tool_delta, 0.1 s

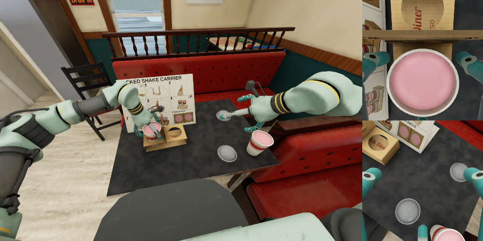R 230 334 365, -36 77 53, 92 20 34, 132, tips 0 -74 147, 64 37 146, -64 37 146. L -145 470 398, 25 96 7, 67 -12 -73, 108, tips 0 62 146, 54 -31 147, -53 -31 147. Base. Camera 566, 0 71 71, 100 0 0

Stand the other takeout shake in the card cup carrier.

R498508494499497502499t500501500i500500501m500500501 L502502494500500500509t500508500i507496500m493496500 B500500500
